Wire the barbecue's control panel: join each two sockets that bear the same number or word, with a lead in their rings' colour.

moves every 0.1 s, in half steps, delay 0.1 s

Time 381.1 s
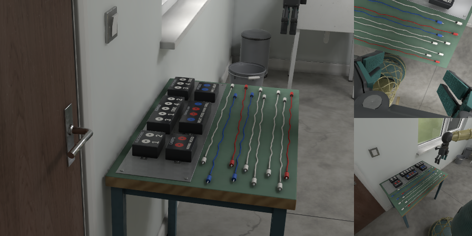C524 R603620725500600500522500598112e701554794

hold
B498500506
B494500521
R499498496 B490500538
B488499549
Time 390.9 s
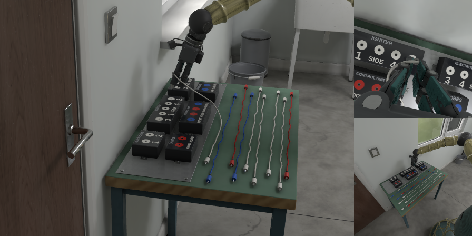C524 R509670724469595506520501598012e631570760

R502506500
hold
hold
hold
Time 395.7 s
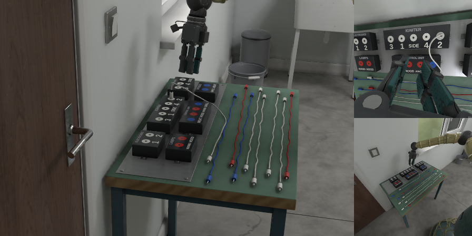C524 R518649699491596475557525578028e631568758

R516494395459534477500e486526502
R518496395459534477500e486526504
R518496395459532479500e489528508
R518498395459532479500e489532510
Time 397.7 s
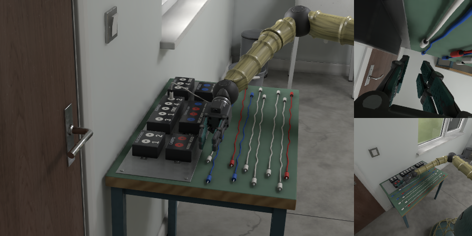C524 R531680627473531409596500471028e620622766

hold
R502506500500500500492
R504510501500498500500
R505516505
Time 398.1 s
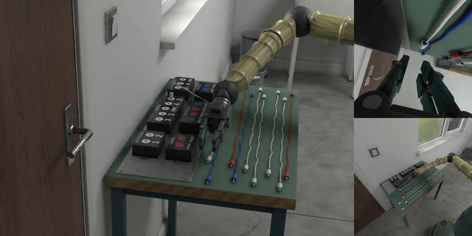C524 R531681627473531409596500472020e620623767

R505520507500498502500
R505524507498496502500
R503524506
R502524502
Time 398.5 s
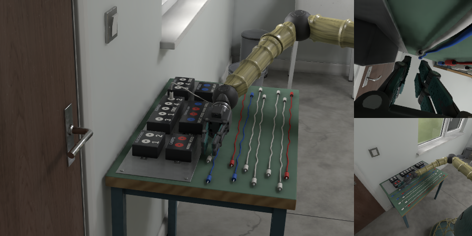C524 R532686629475531408596500474020e621628768

R502522500
R500518500
R500512500
R500512500
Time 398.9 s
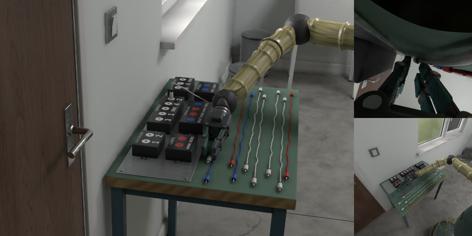C524 R532689629475530408597500474020e621630768

hold
hold
hold
R500506500
R500500500
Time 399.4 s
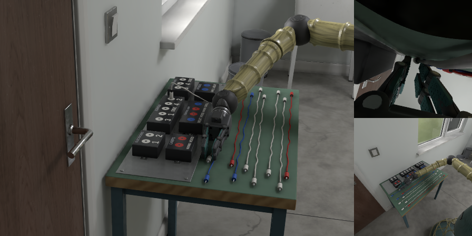C524 R533689629475529408596500474020e621631768

R500500502
R501502504
R501508504502500500500
R500512502
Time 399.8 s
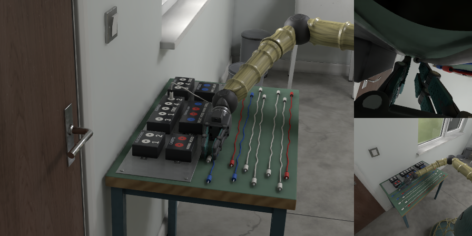C524 R533689629475530408596500474020e621630768

R500512502
hold
hold
R500512502504500499480
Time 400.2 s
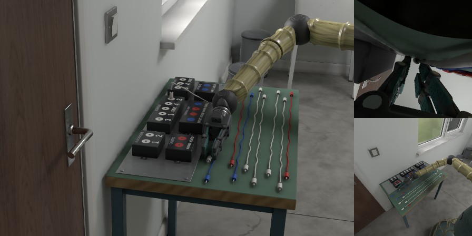C524 R533689629475530408596500474020e621631768

hold
hold
hold
hold
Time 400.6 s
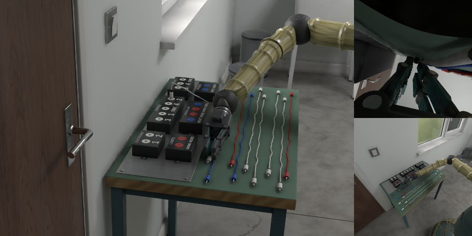C524 R533689629475530408597500474012e621630768

hold
hold
hold
R496494503
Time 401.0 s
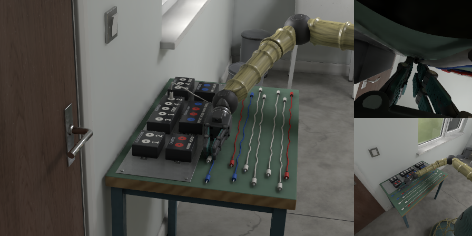C524 R533689629476530408597499474012e621630768

R496472503
R496436503505498503500
R496406501509492505500e501412496
R484396504517484510500e495388478
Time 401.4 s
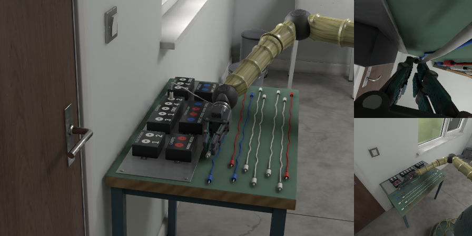C524 R532680630476532408597502475012e621618768

R473398508526478515500e491374461
R463406511531474518500
R458418516535472521500
R456438516537470521500
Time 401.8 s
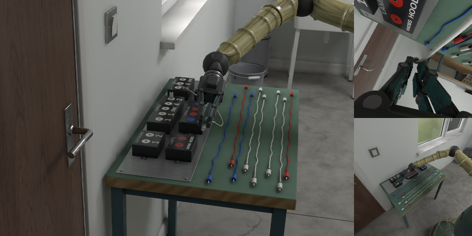C524 R526659632486547413598517493012e619593758

R454458516537470521500
R454476516537470523500
R454488516537470523500
R456494516537470521500e476472429
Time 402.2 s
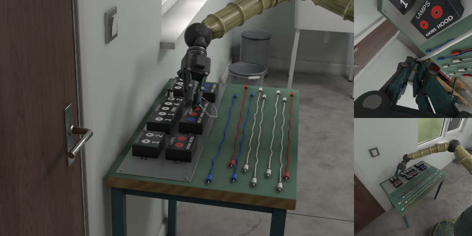C524 R516651636495567426593531522012e615580742

R455496514539470521500e476478427
R457498514539470523500e480476426
R459500514537470523500
R461500513537468523500
